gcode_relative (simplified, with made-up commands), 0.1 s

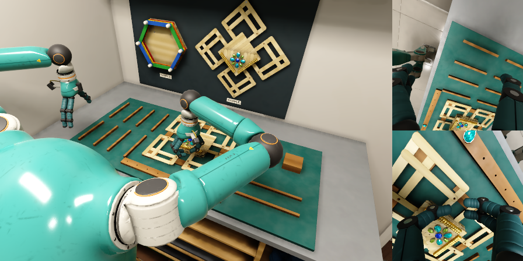R 473 -103 872, -4 4 -100, -75 66 6, 19, tips 0 -19 130, 12 17 131, -12 18 131. L 392 338 978, 1 0 -100, 94 33 1, 126, tips 0 88 138, 12 -86 139, -12 -87 139. Base. Camera -141 -417 1507, 73 33 -60, 43 -90 2

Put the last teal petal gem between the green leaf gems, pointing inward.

T1 G91 G1 X-11.3 Y-6.9 Z0.5 A-0.4 B-0.2 C-8.7 S19.5
